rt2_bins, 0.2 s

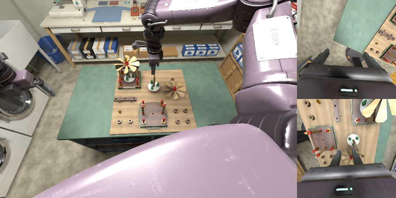R 553 -240 253, 0 1 -100, 93 -36 -1, 36. L 532 293 323, 0 0 -100, 0 -100 0, 110. Base. Head -23 59. Camera 120 -27 733, 48 -21 -86, -39 -92 0

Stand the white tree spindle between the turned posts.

0 148 111 124 128 128 128 173 128 128 128 128 128 128 0 128 128 128 128 128
